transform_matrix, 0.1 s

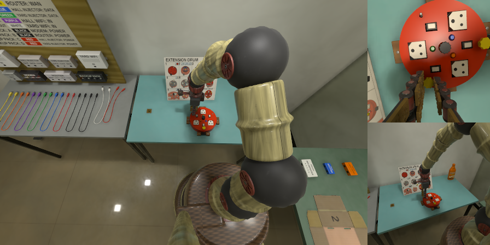R 515 86 63, -1 -1 -100, -99 17 1, 17. Base. Camera 39 187 856, 45 -4 -89, -8 -100 0
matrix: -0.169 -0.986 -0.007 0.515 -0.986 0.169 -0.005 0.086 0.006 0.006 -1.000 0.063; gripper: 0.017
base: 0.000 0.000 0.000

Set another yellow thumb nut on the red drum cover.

matrix: -0.652 -0.758 0.006 0.515 -0.758 0.652 -0.008 0.086 0.002 -0.010 -1.000 0.061; gripper: 0.008
